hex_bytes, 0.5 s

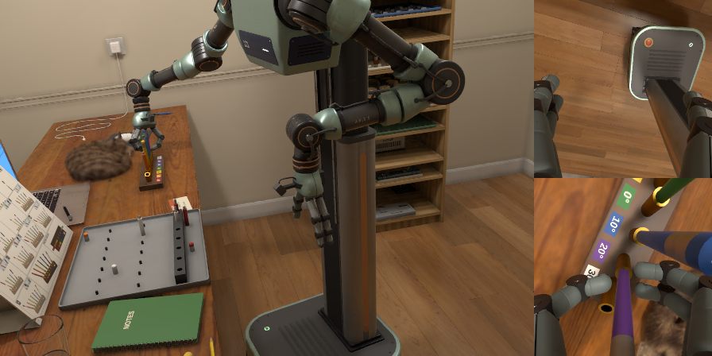R -499 618 1755, 6 94 -34, -76 -17 -62, 21, tips 0 -20 129, 12 18 131, -12 18 131. L 48 589 1045, 0 100 0, -38 0 93, 126, tips 0 75 145, 12 -74 147, -12 -74 147. Base. Camera 1429, -4 40 92, 100 9 0

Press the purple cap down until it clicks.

7A481A55A800800800C788007D980080082D80180082B8058098077FF800800800000800800800800800800800800800801801803
